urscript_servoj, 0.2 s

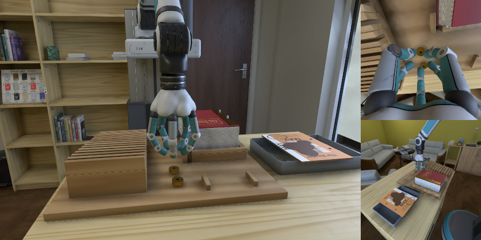R joints -5 61 78 0 41 -24, 681 54 85, 0 0 -100, 87 49 0, 36, tips 0 -29 146, 23 -8 146, 14 20 146, -15 20 146, -23 -7 146. Torso joints 866. Base. Camera 1215 17 303, -96 10 -26, 10 99 -1
servoj([-0.0859, 1.0692, 1.3630, 0.0009, 0.7101, -0.4256])
rq_move(197)
set_thumb([0.000, -0.029, 0.146])
set_index([0.023, -0.008, 0.146])
set_middle([0.014, 0.020, 0.146])
set_ring([-0.015, 0.020, 0.146])
set_little([-0.023, -0.007, 0.146])
set_torso([0.866])
set_base([0.000, 0.000, 0.0000])

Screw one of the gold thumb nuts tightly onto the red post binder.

servoj([-0.0872, 1.0906, 1.3519, -0.0007, 0.7008, -0.4929])
rq_move(194)
set_thumb([0.000, -0.027, 0.147])
set_index([0.025, -0.008, 0.146])
set_middle([0.016, 0.021, 0.146])
set_ring([-0.015, 0.022, 0.146])
set_little([-0.025, -0.008, 0.146])
set_base([0.000, 0.000, 0.0005])
